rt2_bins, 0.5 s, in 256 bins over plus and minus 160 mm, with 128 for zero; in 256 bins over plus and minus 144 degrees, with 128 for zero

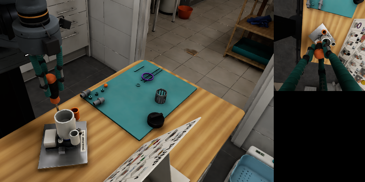R 392 51 234, 1 3 -100, 57 82 3, 31. Base. Camera 880 -180 672, -47 60 -65, 74 67 8

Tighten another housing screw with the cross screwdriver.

0 126 130 127 128 128 72 218 128 128 128
